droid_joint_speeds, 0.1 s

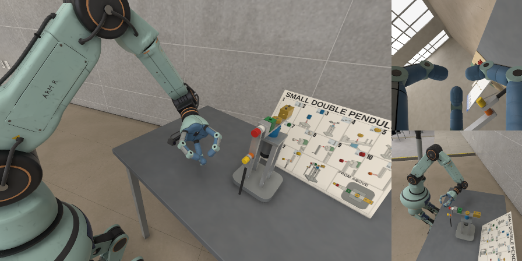R joints 3 27 107 -58 91 38, 328 -234 189, -48 -83 -29, 86 -38 -35, 27, tips 0 -22 133, 19 11 133, -19 11 133. Torso joints 183. Base. Camera 38 -462 529, 61 56 -56, 69 -72 4

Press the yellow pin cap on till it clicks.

[-0.10, 0.12, -0.09, -0.85, -0.20, 0.57, 0.80, 0.000, 0.000, 0.000, 0.000, 0.000, 0.000, 0.000, 0.000, 0.000, 0.000, 0.000, 0.000, 0.00]
